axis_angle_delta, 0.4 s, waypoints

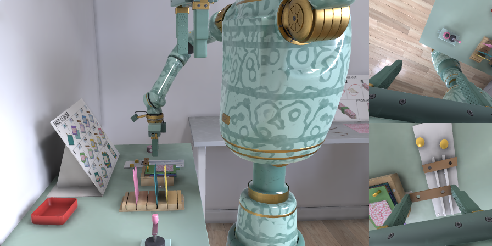R 286 -432 854, 1 0 -100, -20 -98 0, 79. L 332 318 1292, 0 0 -100, 0 -100 0, 110. Base. Camera 495 935 1321, -23 -94 -25, -97 24 -1

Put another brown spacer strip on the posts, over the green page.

right position: 2.4 9.4 1.2; rotation: 0.45 0.86 0.24 0.2; gripper: 7.6
left position: 0.0 0.0 0.0
base: 0.0 0.0 0.0
